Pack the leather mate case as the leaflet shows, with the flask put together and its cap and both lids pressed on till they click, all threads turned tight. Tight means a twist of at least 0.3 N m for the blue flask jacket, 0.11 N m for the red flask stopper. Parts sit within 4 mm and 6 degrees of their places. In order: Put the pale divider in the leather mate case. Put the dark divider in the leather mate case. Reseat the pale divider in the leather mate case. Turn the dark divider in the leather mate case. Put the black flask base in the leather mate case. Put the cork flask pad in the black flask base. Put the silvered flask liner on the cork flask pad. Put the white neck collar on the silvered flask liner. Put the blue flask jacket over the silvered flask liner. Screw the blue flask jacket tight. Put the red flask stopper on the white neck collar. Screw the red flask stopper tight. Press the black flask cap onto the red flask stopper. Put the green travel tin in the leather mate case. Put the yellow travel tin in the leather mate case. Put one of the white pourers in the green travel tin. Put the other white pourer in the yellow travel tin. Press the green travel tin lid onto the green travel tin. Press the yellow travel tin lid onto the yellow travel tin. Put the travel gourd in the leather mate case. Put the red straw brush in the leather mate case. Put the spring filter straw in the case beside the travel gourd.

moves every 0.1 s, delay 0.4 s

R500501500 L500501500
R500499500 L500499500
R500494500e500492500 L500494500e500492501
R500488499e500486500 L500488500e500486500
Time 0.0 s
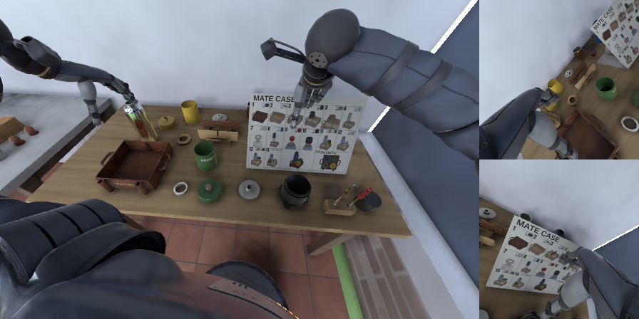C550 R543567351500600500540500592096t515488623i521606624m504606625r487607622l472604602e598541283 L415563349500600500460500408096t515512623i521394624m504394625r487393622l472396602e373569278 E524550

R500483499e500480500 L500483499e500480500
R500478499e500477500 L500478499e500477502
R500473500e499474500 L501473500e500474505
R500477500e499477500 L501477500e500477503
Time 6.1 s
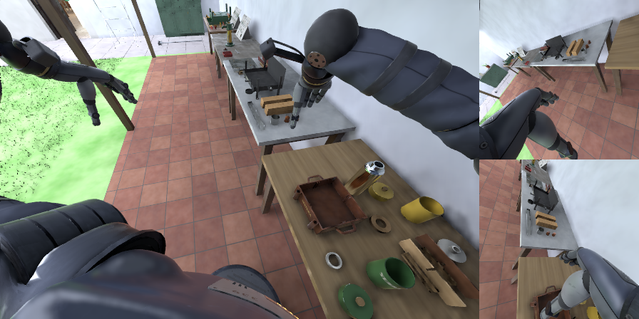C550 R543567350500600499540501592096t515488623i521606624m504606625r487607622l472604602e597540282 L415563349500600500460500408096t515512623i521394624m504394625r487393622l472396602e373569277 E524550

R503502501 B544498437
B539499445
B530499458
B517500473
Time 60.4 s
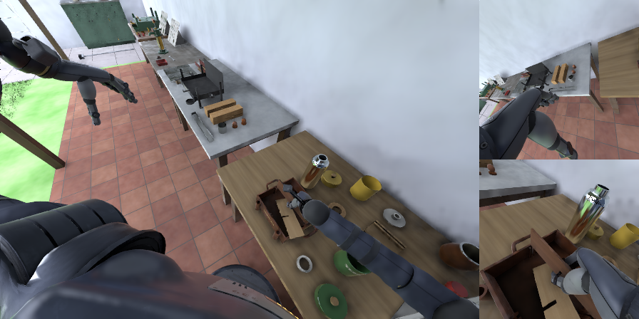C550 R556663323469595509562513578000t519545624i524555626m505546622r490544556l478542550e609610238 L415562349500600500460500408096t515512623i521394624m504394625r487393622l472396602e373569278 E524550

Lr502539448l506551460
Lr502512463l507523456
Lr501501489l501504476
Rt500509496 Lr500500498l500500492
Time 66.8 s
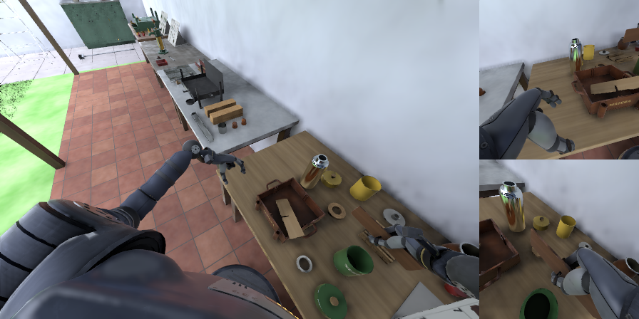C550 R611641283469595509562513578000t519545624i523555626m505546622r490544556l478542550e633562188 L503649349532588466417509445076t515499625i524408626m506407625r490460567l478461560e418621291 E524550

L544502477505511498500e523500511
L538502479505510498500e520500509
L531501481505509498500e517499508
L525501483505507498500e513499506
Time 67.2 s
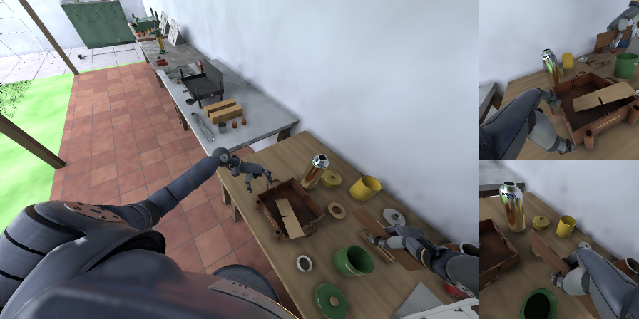C550 R611641283469595509562513578000t519545624i523555626m505546622r490544556l478542550e633562188 L526652339530590467409516462076t515499625i524408626m506407625r490460567l478461560e428622296 E524550

L519501487504505499500e510499505
L513501491502504499500e508499504
L508500494501503499500
hold
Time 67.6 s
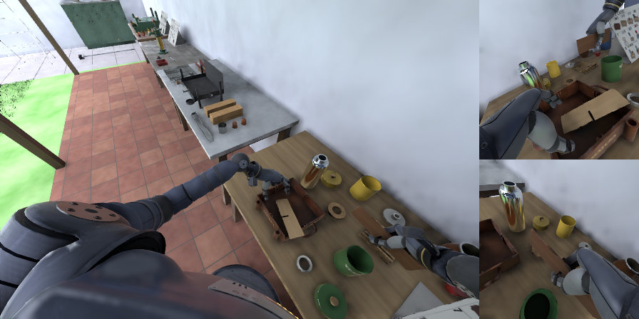C550 R611641283469595509562513578000t519545624i523555626m505546622r490544556l478542550e633562188 L543652330527592470405521478076t515499625i524408626m506407625r490460567l478461560e439622301 E524550

hold
hold
hold
L503510498500501502500
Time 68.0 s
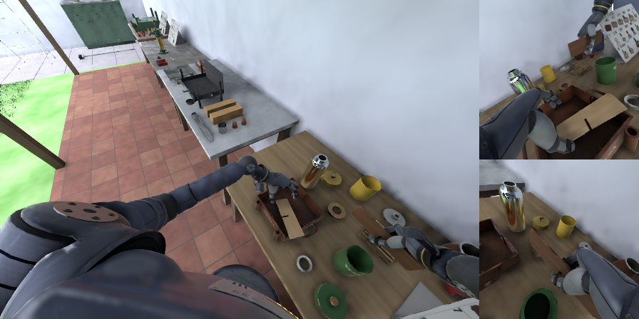C550 R611641283469595509562513578000t519545624i523555626m505546622r490544556l478542550e633562188 L547652327526592471404522483076t515499625i524408626m506407625r490460567l478461560e441622302 E524550

L506519496499501504500
L509524494499501505500
L509525494500502505500
L507520495500502504500
L504516496
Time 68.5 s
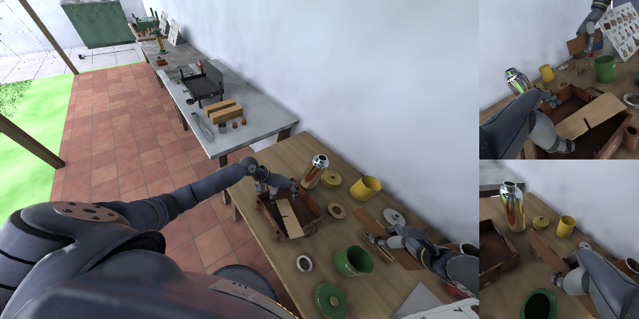C550 R611641283469595509562513578000t519545624i523555626m505546622r490544556l478542550e633562188 L548655326524592471403520484076t515499625i524408626m506407625r490460567l478461560e442622302 E524550

L502513497500500501500
L502512496
L502511496
L502511497
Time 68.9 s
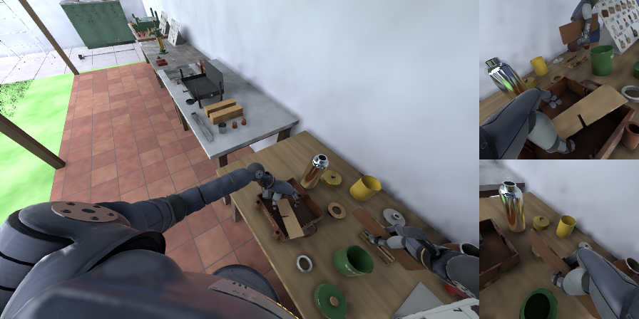C550 R611641283469595509562513578000t519545624i523555626m505546622r490544556l478542550e633562188 L551664324517594469402514486076t515499625i524408626m506407625r490460567l478461560e448623301 E524550

L501507498
hold
hold
Lt500498500i500503500m501504500
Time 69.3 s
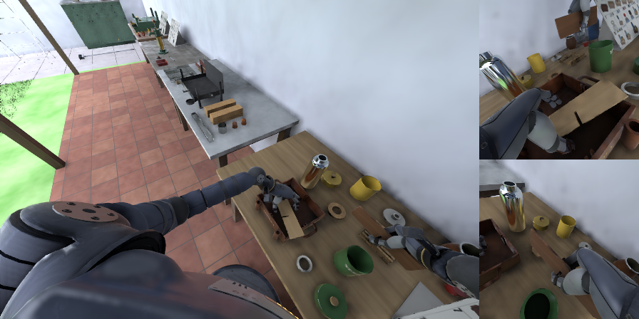C550 R611641283469595509562513578000t519545624i523555626m505546622r490544556l478542550e633562188 L552669322517594469402513486076t515499625i524408626m506407625r490460567l478461560e449624300 E524550

Lt500497500i500504500m501505500
Li500504500m500505500
Lt500497500i500504500m500505500
Li500504500m500505500
Lt500497500i500504500m500505500
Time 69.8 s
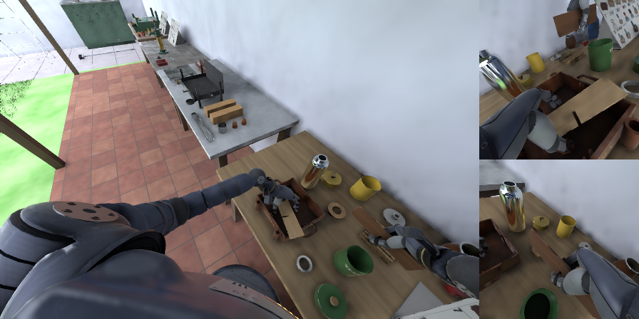C550 R611641283469595509562513578000t519545624i523555626m505546622r490544556l478542550e633562188 L552670322517594469402513486075t515498625i524409626m506408625r490460567l478461560e450624299 E524550

Li500504500m500505500
Lt500497500i500504500m500505500
Lt500497500i500505500m500505500
Li500505500m500505500
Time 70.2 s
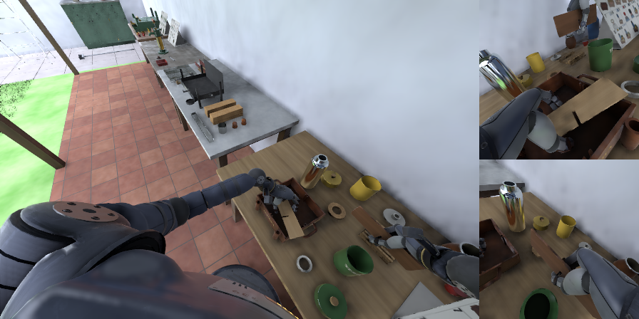C550 R611641283469595509562513578000t519545624i523555626m505546622r490544556l478542550e633562188 L552670322517594469402513486064t515495625i524415626m506416625r490460567l478461560e450624299 E524550

Lt500497500i500505500m500505500
Lt500501500i500506500m500500499
Li500506500m500499500
Lt500497500i500501500m500503500r500500499
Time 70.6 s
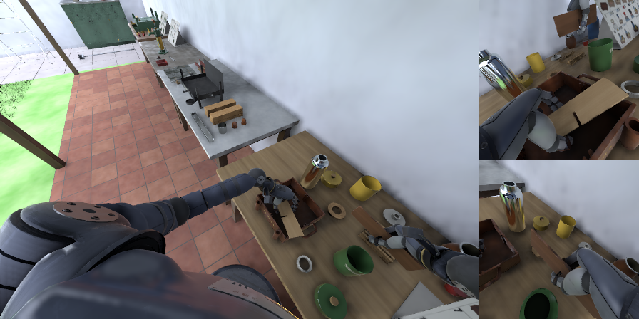C550 R611641283469595509562513578000t519545624i523555626m505546622r490544556l478542550e633562188 L552670322517594469402513486056t515492625i524420626m506421625r490460567l478461560e450624299 E524550

Lt500488499i499503499m500506499r500500497l501500498
Lt501481498i499506498m500509497
Li499507498m500507498r500500497l501500497
Lt501486498i499511499m500509499r500500497
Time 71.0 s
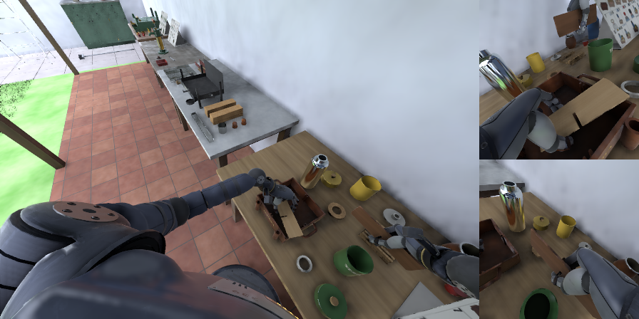C550 R611641283469595509562513578000t519545624i523555626m505546622r490544556l478542550e633562188 L552670322517594469402513486054t515493625i524426626m506423625r490460566l478461560e450624299 E524550

Lt500490498i500509499m500508499r500500497l501500498
Lt500491498i500508499m500507499r500500497l500500498
Lt501490498i500507499m499506499r500500497l500500498
L500500500t501489498l500500498
